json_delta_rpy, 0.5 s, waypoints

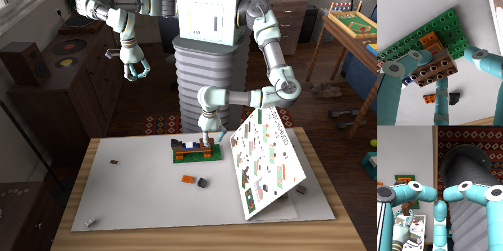R 419 -181 341, 0 0 -100, -100 1 0, 10, tips 0 -13 133, 11 7 133, -11 6 133. L 421 159 102, 1 1 -100, -50 87 0, 44, tips 0 43 146, 21 -9 150, -22 -9 150. Base. Camera 1120 458 906, -63 -36 -68, -45 89 -5

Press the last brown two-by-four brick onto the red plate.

{"right": {"position": {"x": 0.2, "y": 0.1, "z": -0.1}, "rotation": {"roll": -0.1, "pitch": 0.0, "yaw": -0.6}, "grip": 0.08, "thumb": {"thumb_x": 0.0, "thumb_y": -1.1, "thumb_z": 1.1}, "index": {"index_x": -0.1, "index_y": -0.3, "index_z": 0.1}, "middle": {"middle_x": -0.7, "middle_y": 0.3, "middle_z": 0.4}}, "left": {"position": {"x": -0.7, "y": 0.8, "z": -5.5}, "rotation": {"roll": 0.0, "pitch": 0.1, "yaw": 0.0}, "grip": 0.21, "thumb": {"thumb_x": 0.0, "thumb_y": -0.6, "thumb_z": 0.3}, "index": {"index_x": -11.9, "index_y": 1.0, "index_z": -3.4}, "middle": {"middle_x": 12.1, "middle_y": 1.3, "middle_z": -3.4}}}
